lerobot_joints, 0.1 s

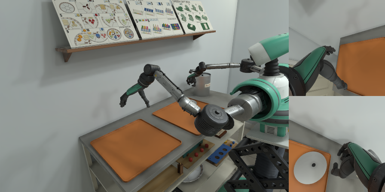R joints 103 38 -94 83 -120 72 -115, 658 -177 155, 3 -1 -100, 97 -25 3, 15, tips 17 25 106, 17 68 108, 6 43 74, -10 40 66, -22 40 59. L joints 75 88 -39 90 69 -87 29, 469 575 293, 1 0 -100, -85 -53 -1, 96, tips 15 21 118, 21 -114 119, 4 -115 120, -12 -115 117, -28 -112 97. Torso joints 240. Base. Camera -193 1035 664, 73 -57 -37, -64 -76 -7
{"right_j1.pos": 103.3, "right_j2.pos": 37.7, "right_j3.pos": -93.9, "right_j4.pos": 83.1, "right_j5.pos": -119.9, "right_j6.pos": 71.6, "right_j7.pos": -114.8, "right_grip.pos": 16, "right_thumb_x.pos": 17.3, "right_thumb_y.pos": 25.5, "right_thumb_z.pos": 106.3, "right_index_x.pos": 17.2, "right_index_y.pos": 68.4, "right_index_z.pos": 107.6, "right_middle_x.pos": 6.5, "right_middle_y.pos": 43.5, "right_middle_z.pos": 74.5, "right_ring_x.pos": -9.7, "right_ring_y.pos": 40.0, "right_ring_z.pos": 65.9, "right_little_x.pos": -21.8, "right_little_y.pos": 39.8, "right_little_z.pos": 58.8, "left_j1.pos": 75.0, "left_j2.pos": 87.7, "left_j3.pos": -38.6, "left_j4.pos": 90.2, "left_j5.pos": 69.4, "left_j6.pos": -86.8, "left_j7.pos": 29.1, "left_grip.pos": 100, "left_thumb_x.pos": 14.8, "left_thumb_y.pos": 21.2, "left_thumb_z.pos": 118.5, "left_index_x.pos": 20.8, "left_index_y.pos": -114.1, "left_index_z.pos": 119.4, "left_middle_x.pos": 3.9, "left_middle_y.pos": -115.3, "left_middle_z.pos": 119.9, "left_ring_x.pos": -12.3, "left_ring_y.pos": -115.1, "left_ring_z.pos": 116.9, "left_little_x.pos": -27.8, "left_little_y.pos": -112.0, "left_little_z.pos": 96.8, "t1.pos": 240.5, "forward.pos": 0.0, "left.pos": 0.0, "turn_left.pos": 0.0}

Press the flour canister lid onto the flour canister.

{"right_j1.pos": 99.9, "right_j2.pos": 34.8, "right_j3.pos": -95.3, "right_j4.pos": 83.4, "right_j5.pos": -123.0, "right_j6.pos": 68.8, "right_j7.pos": -111.2, "right_grip.pos": 17, "right_thumb_x.pos": 17.0, "right_thumb_y.pos": 25.4, "right_thumb_z.pos": 106.3, "right_index_x.pos": 17.2, "right_index_y.pos": 69.2, "right_index_z.pos": 107.8, "right_middle_x.pos": 6.5, "right_middle_y.pos": 43.5, "right_middle_z.pos": 74.6, "right_ring_x.pos": -9.8, "right_ring_y.pos": 39.9, "right_ring_z.pos": 65.8, "right_little_x.pos": -21.3, "right_little_y.pos": 39.3, "right_little_z.pos": 59.3, "left_j1.pos": 75.1, "left_j2.pos": 87.6, "left_j3.pos": -38.6, "left_j4.pos": 90.2, "left_j5.pos": 69.4, "left_j6.pos": -86.9, "left_j7.pos": 29.2, "left_grip.pos": 100, "left_thumb_x.pos": 14.9, "left_thumb_y.pos": 21.2, "left_thumb_z.pos": 118.4, "left_index_x.pos": 20.8, "left_index_y.pos": -114.0, "left_index_z.pos": 119.4, "left_middle_x.pos": 3.9, "left_middle_y.pos": -115.3, "left_middle_z.pos": 120.4, "left_ring_x.pos": -12.3, "left_ring_y.pos": -115.1, "left_ring_z.pos": 116.9, "left_little_x.pos": -27.8, "left_little_y.pos": -112.7, "left_little_z.pos": 96.4, "t1.pos": 240.2, "forward.pos": 0.0, "left.pos": 0.0, "turn_left.pos": 0.0}
